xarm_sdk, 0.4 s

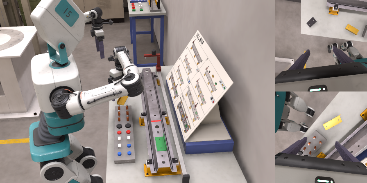R 376 -13 112, 0 0 -100, 95 31 0, 128. L 339 353 213, 0 0 -100, 0 -100 0, 102. Base. Camera 43 -1280 982, 26 79 -55, 94 -33 -3
right.set_servo_cartesian([375.7, -13.3, 112.0, -179.8, 0.0, 107.9])
right.set_gripper_position(850)
left.set_servo_cartesian([339.2, 353.1, 213.0, 180.0, -0.1, -0.2])
left.set_gripper_position(680)
base.move(0.0, 0.0, 0.0)

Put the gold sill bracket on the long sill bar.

right.set_servo_cartesian([383.3, 57.5, 87.5, -179.8, 0.2, 130.7])
left.set_servo_cartesian([339.2, 353.2, 212.9, 179.9, -0.1, -0.2])
base.move(0.1, 0.0, 0.0)
